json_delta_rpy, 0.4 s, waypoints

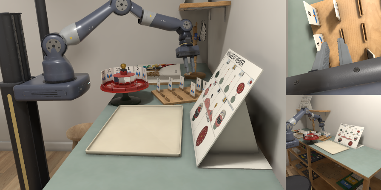R 702 108 126, 12 -33 -94, -93 -37 1, 20. Base. Camera 627 -1249 398, -12 95 -28, 99 11 -5

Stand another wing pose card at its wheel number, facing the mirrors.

{"arm": {"position": {"x": 36.2, "y": 10.1, "z": -13.3}, "rotation": {"roll": -3.0, "pitch": -1.7, "yaw": -0.6}}, "base": {"forward": -0.1, "left": -0.1, "turn_left": 0.0}}
